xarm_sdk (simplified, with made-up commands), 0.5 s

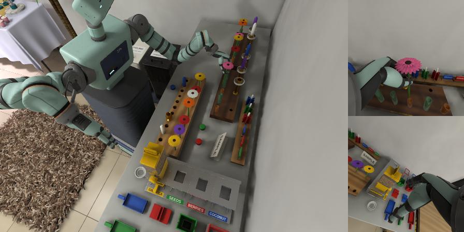R 429 -366 392, -2 6 -100, 100 -2 -2, 81, tips 13 -10 103, 18 89 104, 3 90 105. L 607 265 210, 44 -50 -75, -75 -66 1, 0, tips 12 -34 105, 18 -46 105, 3 -46 105. Base. Camera 793 -448 898, -34 43 -84, 85 53 -7
right.set_servo_cartesian([429.3, -366.2, 391.5, -178.8, -3.1, 88.6])
right.set_gripper_position(850)
right.move_thumb(12.6, -10.4, 103.3)
right.move_index(17.8, 89.0, 104.3)
right.move_middle(3.4, 89.6, 105.3)
left.set_servo_cartesian([606.7, 265.0, 210.2, 179.6, -41.8, -48.5])
left.set_gripper_position(0)
left.move_thumb(12.4, -34.0, 104.9)
left.move_index(18.1, -45.9, 105.1)
left.move_middle(3.1, -46.2, 105.0)
base.move(0.0, 0.0, 0.0)

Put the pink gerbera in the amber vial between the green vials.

right.set_servo_cartesian([429.0, -365.8, 391.8, -178.8, -3.1, 88.6])
right.move_thumb(12.6, -10.3, 103.3)
left.set_servo_cartesian([611.2, 265.4, 179.8, 180.2, -41.5, -49.0])
left.move_thumb(12.7, -39.2, 102.9)
left.move_index(17.3, -43.5, 104.6)
left.move_middle(3.3, -44.2, 104.2)
